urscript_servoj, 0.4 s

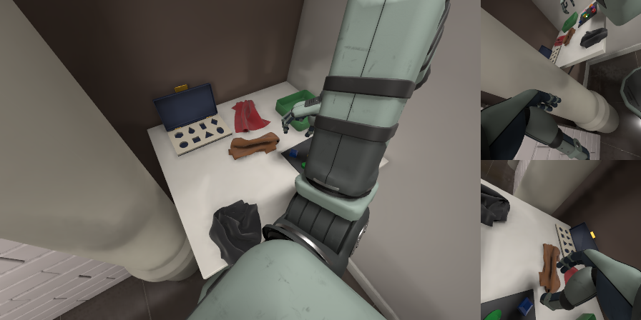R joints 161 17 -89 124 -69 -34 -73, 252 -451 154, 0 1 -100, 90 43 0, 49, tips 13 9 105, 20 71 106, 5 70 105, -9 34 55. L joints 102 106 121 137 83 -41 -100, 269 328 165, 1 0 -100, -58 82 -1, 81, tips 13 10 103, 18 -89 104, 3 -90 105, -11 -90 102. Torso joints 667. Base. Head -46 54. Camera 102 -52 551, 41 -42 -81, -72 -70 0
servoj([2.8151, 0.3040, -1.5566, 2.1613, -1.2059, -0.5985, -1.2749]) # right
rq_move(98) # right
set_thumb([0.013, 0.009, 0.105]) # right
set_index([0.020, 0.071, 0.106]) # right
set_middle([0.005, 0.070, 0.105]) # right
set_ring([-0.009, 0.034, 0.055]) # right
servoj([1.7887, 1.8561, 2.1139, 2.3831, 1.4460, -0.7236, -1.7381]) # left
rq_move(0) # left
set_thumb([0.013, 0.010, 0.103]) # left
set_index([0.018, -0.089, 0.104]) # left
set_middle([0.003, -0.090, 0.105]) # left
set_ring([-0.011, -0.090, 0.102]) # left
set_torso([0.667])
set_base([0.000, 0.000, 0.0000])
set_head([-0.7985, 0.9477])

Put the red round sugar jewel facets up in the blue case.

servoj([2.8441, 0.5076, -1.6932, 2.0499, -1.2394, -0.7581, -1.5632]) # right
servoj([1.7881, 1.8547, 2.1141, 2.3832, 1.4464, -0.7226, -1.7373]) # left
